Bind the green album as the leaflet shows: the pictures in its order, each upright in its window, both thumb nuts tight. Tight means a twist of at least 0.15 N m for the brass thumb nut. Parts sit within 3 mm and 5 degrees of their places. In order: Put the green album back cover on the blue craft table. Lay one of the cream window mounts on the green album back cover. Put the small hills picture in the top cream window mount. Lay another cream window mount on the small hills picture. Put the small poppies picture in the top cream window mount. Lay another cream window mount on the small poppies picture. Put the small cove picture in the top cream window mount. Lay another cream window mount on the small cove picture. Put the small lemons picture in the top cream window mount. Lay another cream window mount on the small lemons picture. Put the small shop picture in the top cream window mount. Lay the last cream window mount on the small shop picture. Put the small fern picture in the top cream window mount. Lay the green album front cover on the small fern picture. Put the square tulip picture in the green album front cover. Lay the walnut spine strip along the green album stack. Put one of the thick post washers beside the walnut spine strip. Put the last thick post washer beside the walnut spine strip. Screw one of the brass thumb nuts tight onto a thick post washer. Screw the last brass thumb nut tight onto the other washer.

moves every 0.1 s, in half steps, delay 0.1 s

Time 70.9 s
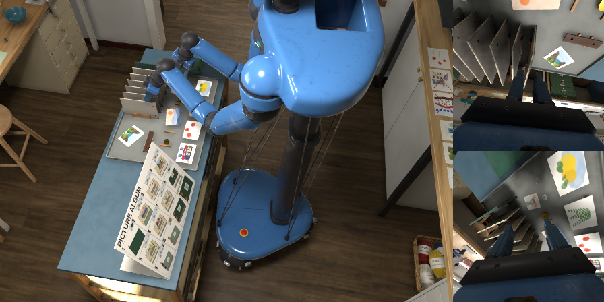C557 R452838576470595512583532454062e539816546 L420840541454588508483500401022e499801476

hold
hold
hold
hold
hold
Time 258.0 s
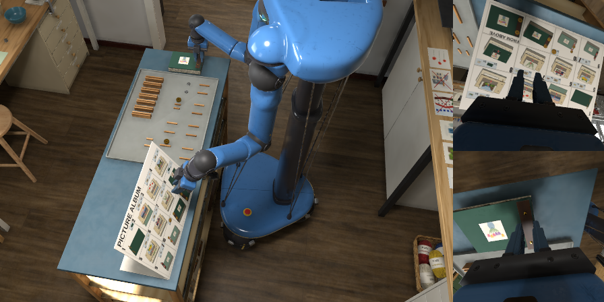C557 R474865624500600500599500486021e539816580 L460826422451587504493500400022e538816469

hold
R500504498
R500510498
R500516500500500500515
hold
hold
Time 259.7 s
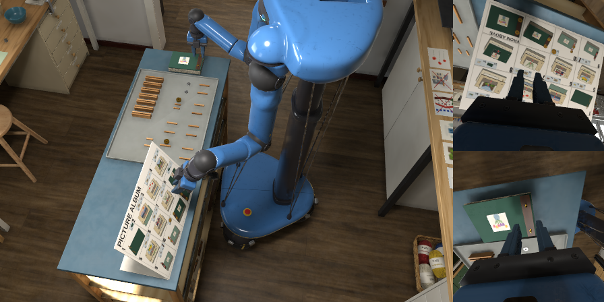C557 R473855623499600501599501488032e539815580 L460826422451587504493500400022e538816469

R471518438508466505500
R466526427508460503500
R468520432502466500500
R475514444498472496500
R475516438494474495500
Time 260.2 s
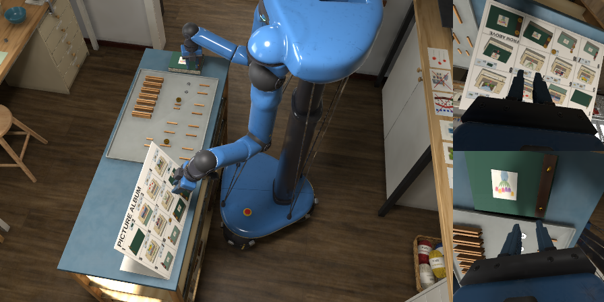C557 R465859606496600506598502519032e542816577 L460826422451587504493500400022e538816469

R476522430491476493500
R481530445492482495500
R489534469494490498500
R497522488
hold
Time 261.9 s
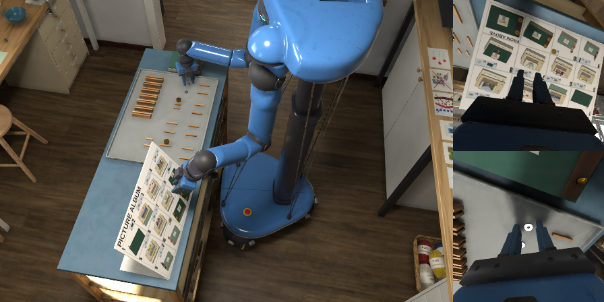C557 R461874593500600500594500535032e539816577 L460826422451587504493500400022e538816469

R500502500
hold
R502500500500500500480
R500500500
hold
hold
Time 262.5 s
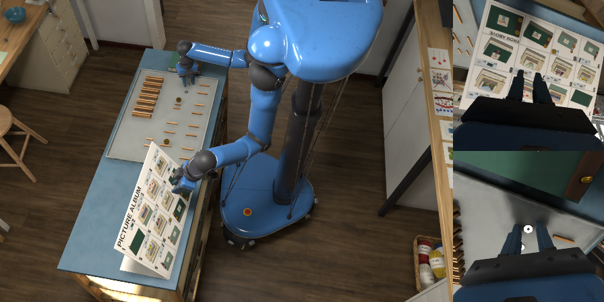C557 R461875593500600500594500535032e539816577 L460826422451587504493500400022e538816469

hold
hold
hold
hold
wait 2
R502476504
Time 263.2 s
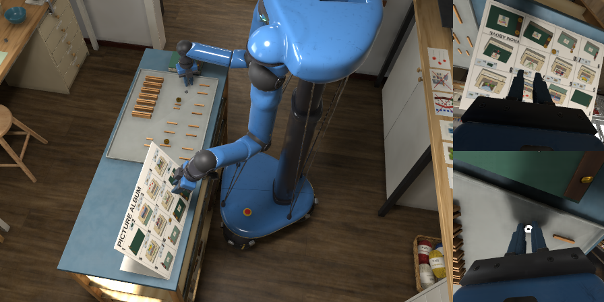C557 R461875593500600500594500535016e539816577 L460826422451587504493500400022e538816469

R505452512
R511444535504498500500
R517448557506498498500
R522456570504498498500
R524464576504496500500
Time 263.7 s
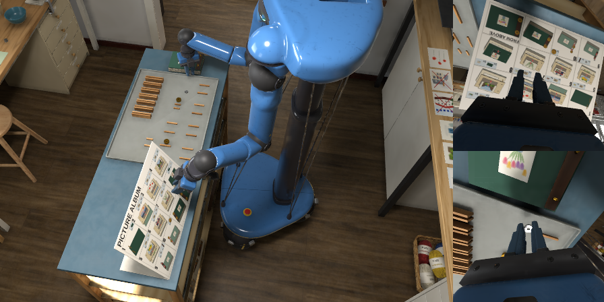C557 R464862602500600502593499536016e539816578 L460826422451587504493500400022e538816469

R531474582500500502500
R535482587494504504500
R539488585496504500500
R536494577
R527510554
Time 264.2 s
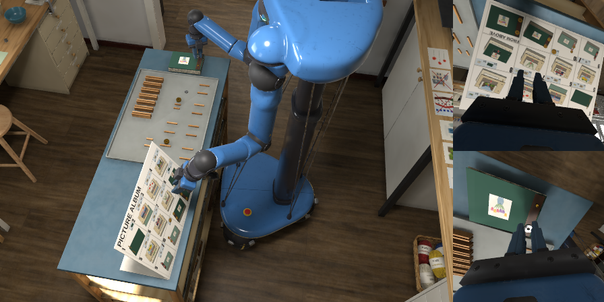C557 R473857625499600500594501535016e538815581 L460826422451587504493500400022e538816469

R514524527500500498500
R505518510
hold
R500500500
hold
hold
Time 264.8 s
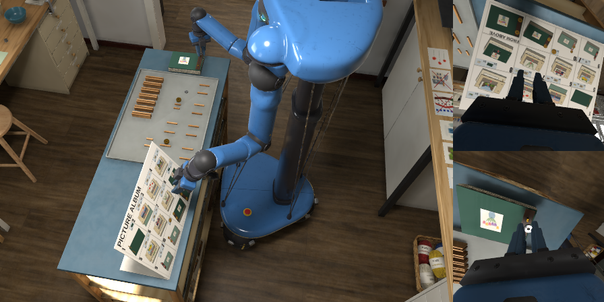C557 R476860630500600500594500535016e538815582 L460826422451587504493500400022e538816469

hold
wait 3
R497506508
R493512515
R495514510
R498514504
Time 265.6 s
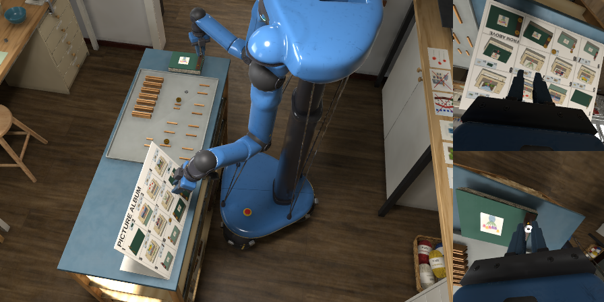C557 R475862632500600500594500535016e536815583 L460826422451587504493500400022e538816469

R500512502
R500510500
R500506500
hold
R500500500
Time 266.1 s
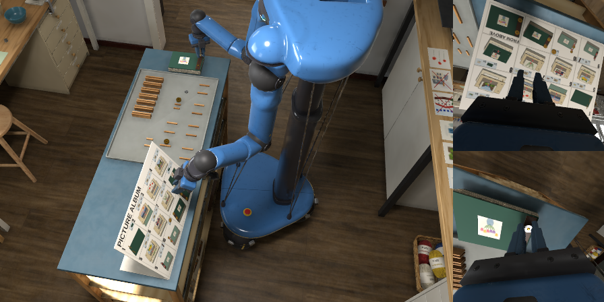C557 R475865633500600500594500535016e537815583 L460826422451587504493500400022e538816469

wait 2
R500506500
R500510500500500498516
R500508500
R500502500
hold
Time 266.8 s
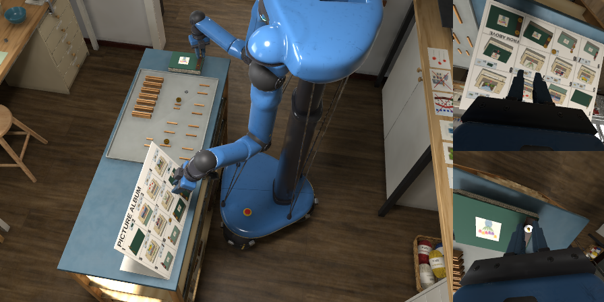C557 R475866633501600500594499535026e536815583 L460826422451587504493500400022e538816469

hold
hold
R500476500
R500452500
R500442498
R498448494502496502500
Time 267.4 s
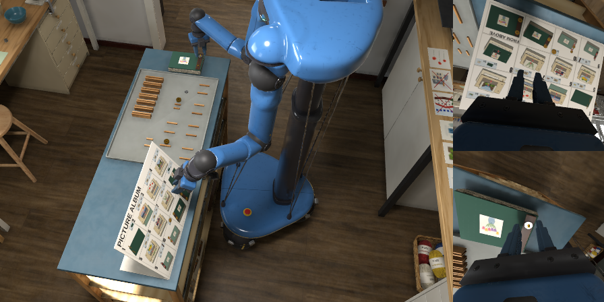C557 R475861633501600500594500535032e536815583 L460826422451587504493500400022e538816469

R490470477506488503500
R482494453508480505500
R472514430513472509500
R467528412517466509500
R468524406512466503500
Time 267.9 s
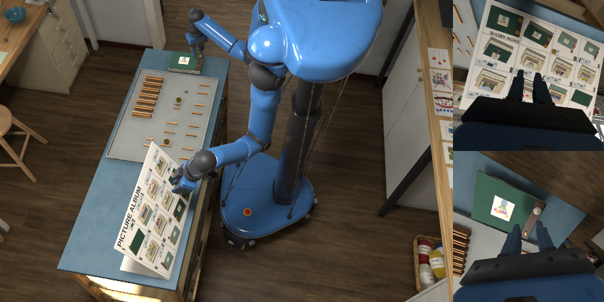C557 R471855623496600507588501548032e540816579 L460826422451587504493500400022e538816469

R472516404504468496500
R474518400491472493500
R475522394483476491500
R473518396485480491500
R474516404489484493500
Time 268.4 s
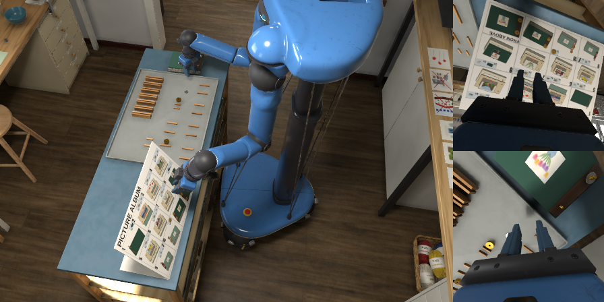C557 R463861596496600506571498571032e542816577 L460826422451587504493500400022e538816469

R482522433494490495500
R489528463496494498500
R495520484
R500506498498500500500
hold
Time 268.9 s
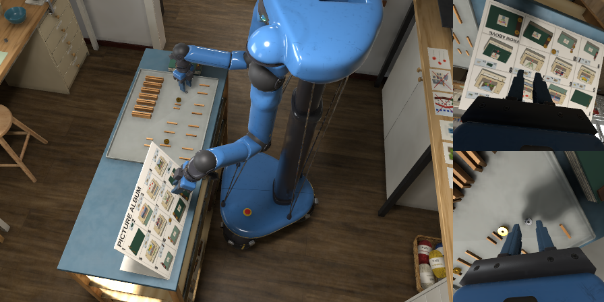C557 R458867580500600501564499577032e538815577 L460826422451587504493500400022e538816469

hold
hold
hold
hold
hold
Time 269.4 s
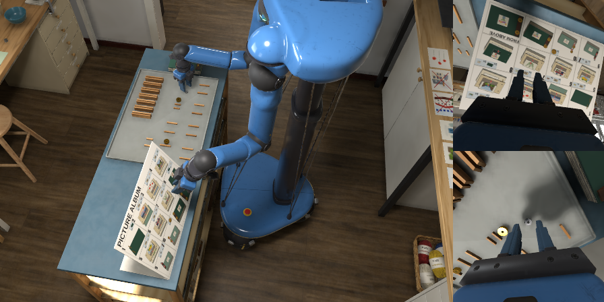C557 R459867580500600500564500577032e538815577 L460826422451587504493500400022e538816469

R500512500
R498524500
R498524498
R500520498
R500518500
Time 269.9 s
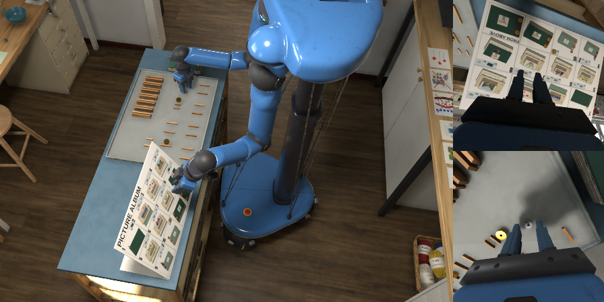C557 R458871580500600500564500577032e538815577 L460826422451587504493500400022e538816469

R502518500
hold
hold
hold
R500500500500500500480
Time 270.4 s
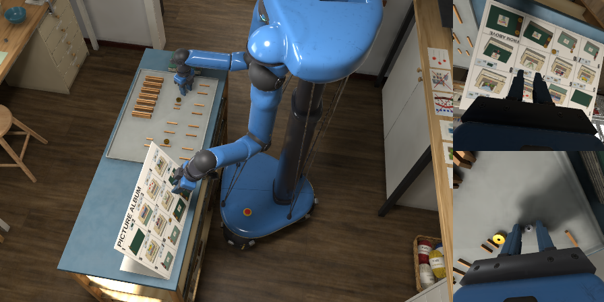C557 R458874580500600500564500577032e538816577 L460826422451587504493500400022e538816469

hold
hold
hold
hold
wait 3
R502476504
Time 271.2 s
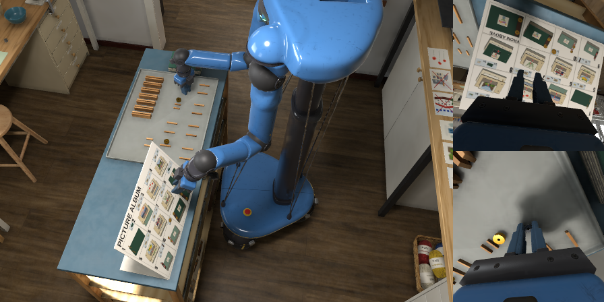C557 R458874580500600500564500577016e538816577 L460826422451587504493500400022e538816469

R505454510
R510452523500502500500
R517458539500506500500
R529464562500510498500
R537470581500512498500
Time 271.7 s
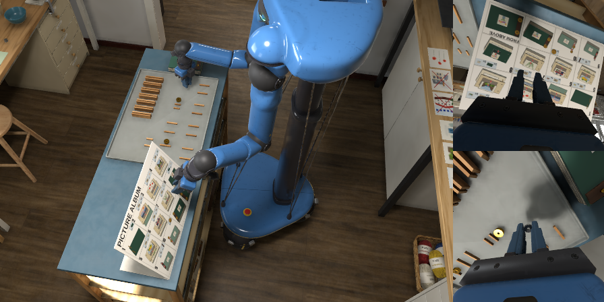C557 R461865585500600500565500576016e540816577 L460826422451587504493500400022e538816469

R542472591500514500500
R544472591502516500500
R539478581502512500500
R529488564502508498500
R517508541502506498500
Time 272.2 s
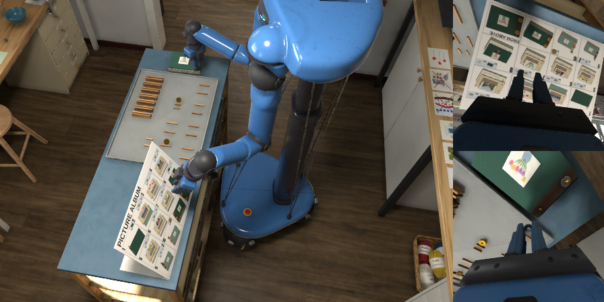C557 R471857608500600499574501567016e543816577 L460826422451587504493500400022e538816469

R508522521
R503518508
hold
hold
hold
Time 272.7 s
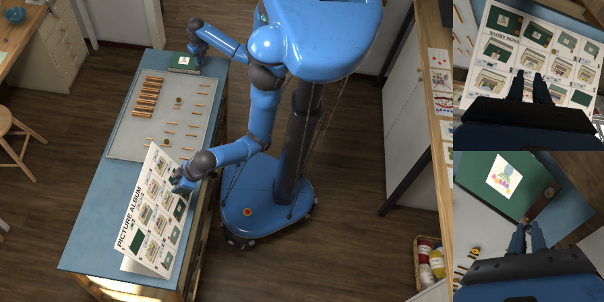C557 R474860614501600500576499565016e543816577 L460826422451587504493500400022e538816469

hold
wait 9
R495506508
R487512515
R489514511
R496514504
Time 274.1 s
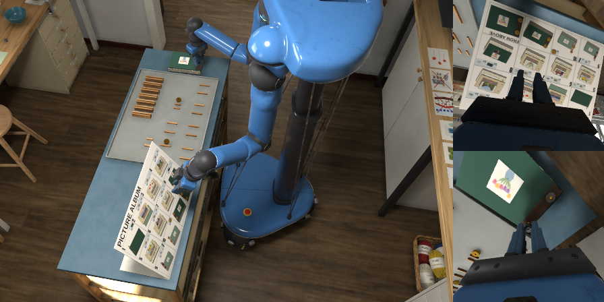C557 R472862616501600500576500565016e542816578 L460826422451587504493500400022e538816469

R500512500
R502510500
R502510500
hold
hold
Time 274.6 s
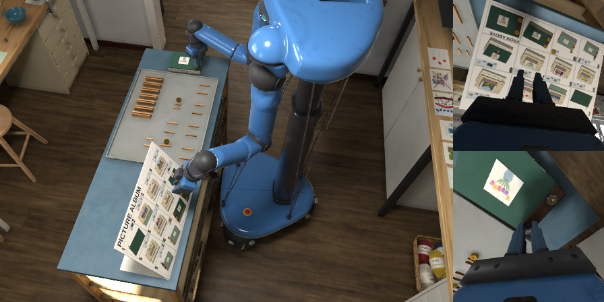C557 R472864616500600500576500565016e542816578 L461826422451587504493500400022e538816469

hold
hold
hold
R500506500
R500512500500500500516
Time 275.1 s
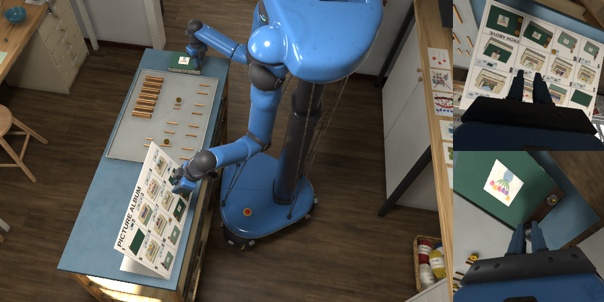C557 R472865616500600500576500565016e542816578 L460826422451587504493500400022e538816469

hold
hold
hold
hold
R500500500
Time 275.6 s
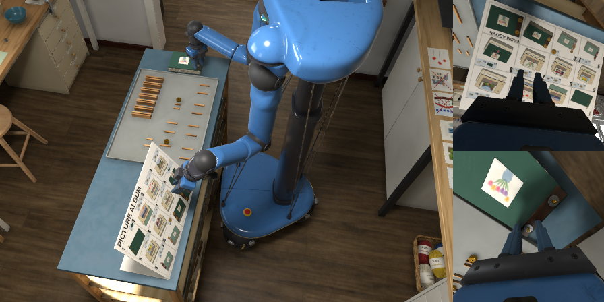C557 R472866616501600500576500565032e542816578 L460826422451587504493500400022e538816469

hold
hold
R500472500
R500446500500500500507
R498442498
R495454492502504504500
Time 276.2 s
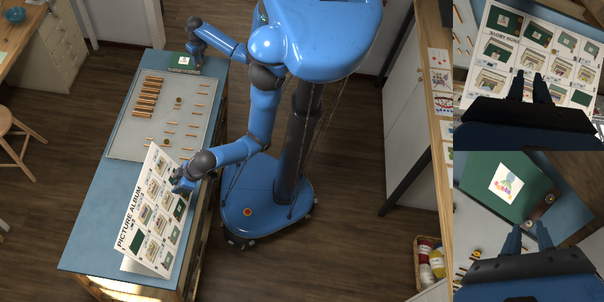C557 R472857616500600500576500565032e541816579 L460826422451587504493500400022e538816469

R484480473507512511500
R472512452512518519500
R460536433514524525500
R453544422514530525500
R455530417507528511500
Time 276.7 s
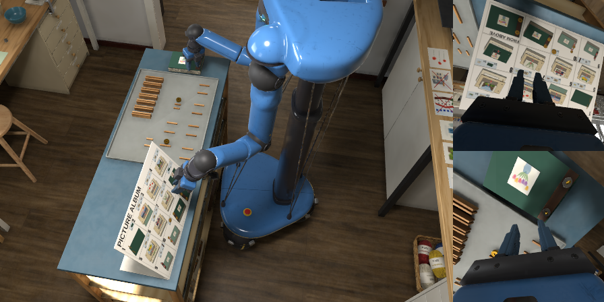C557 R464861602484598513587507549039e549816575 L460826422451587504493500400022e538816469

R461512417496526496500
R462508405487530491500
R463510393483536489500
R466504398481534488500
R469500412481530488500
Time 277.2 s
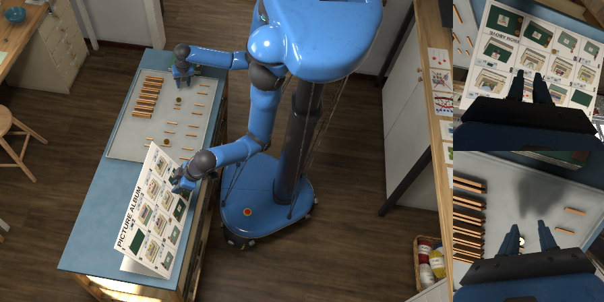C557 R454863578493599508597505524039e539816576 L460826422451587504493500400022e538816469

R479510442487520491500
R489522469492512495500
R495518488
hold
hold
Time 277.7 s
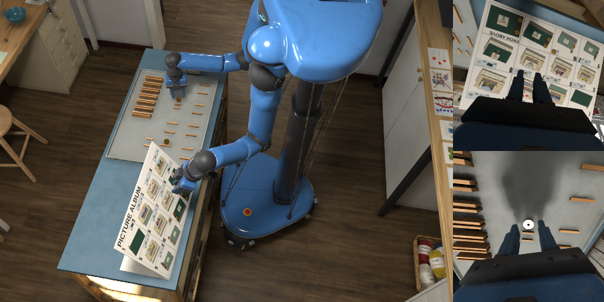C557 R450867567500600500599500511039e530814575 L460826422451587504493500400022e538816469

hold
R500500500
hold
hold
R500512500500498498500
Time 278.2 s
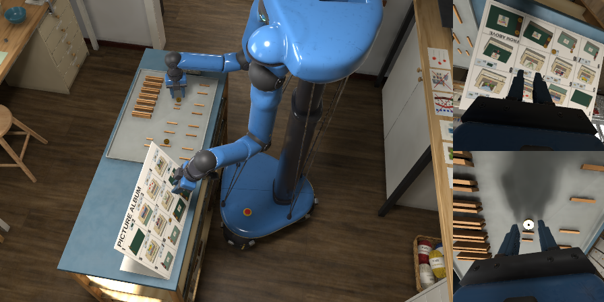C557 R450867567500600500599500511039e530814575 L460826422451587504493500400022e538816469

R500524500
R500526500
R500522500
R500518500
R500516500
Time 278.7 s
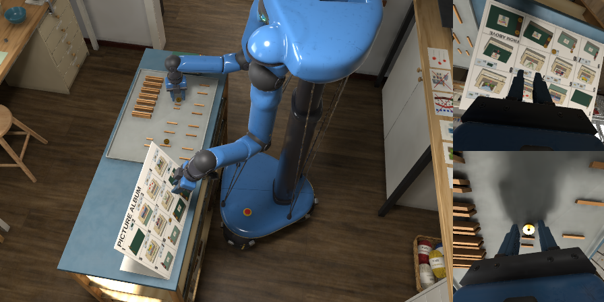C557 R450873567501600500599499512039e529814575 L460826422451587504493500400022e538816469

R500510500
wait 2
R500498500500500500461
hold
R500500500
hold
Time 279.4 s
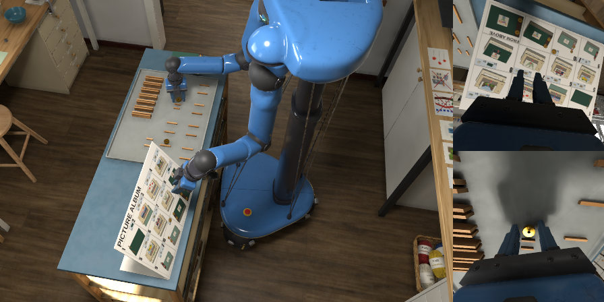C557 R450874567501600500599500512035e529814575 L460826422451587504493500400022e538816469

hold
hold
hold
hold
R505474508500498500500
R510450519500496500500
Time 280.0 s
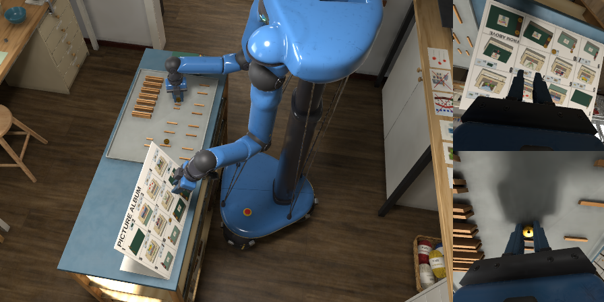C557 R450874567501600500599499512022e529814575 L460826422451587504493500400022e538816469

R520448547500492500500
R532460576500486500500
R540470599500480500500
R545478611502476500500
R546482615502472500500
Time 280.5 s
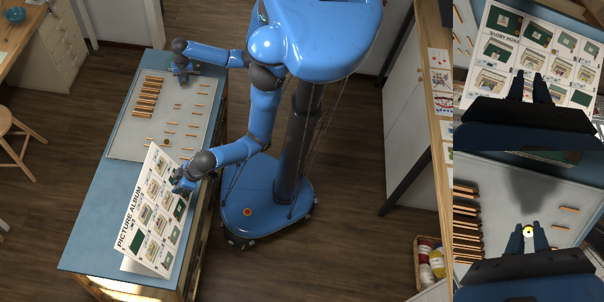C557 R459862589500600499596501527023e537815577 L460826422451587504493500400022e538816469

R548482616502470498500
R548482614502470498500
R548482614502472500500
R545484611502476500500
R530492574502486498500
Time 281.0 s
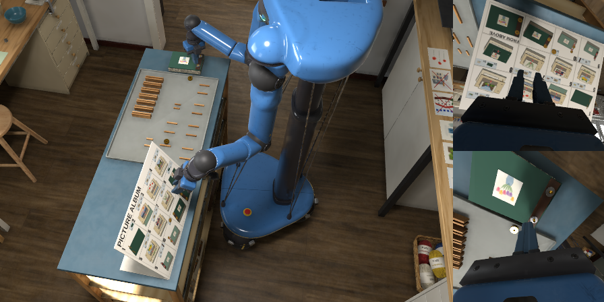C557 R472857620500600499586501551000e539815580 L460826422451587504493500400022e538816469

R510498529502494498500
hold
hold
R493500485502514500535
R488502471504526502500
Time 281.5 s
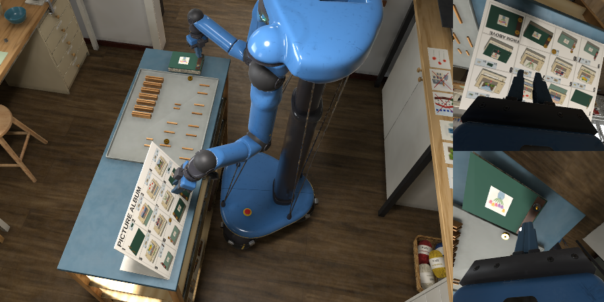C557 R473857622501600500587499550000e538815581 L460826422451587504493500400022e538816469

R483502459504532502500
R480502455504534502500
R482502457502528502500
R485504459498522500500
R485508461498522502500
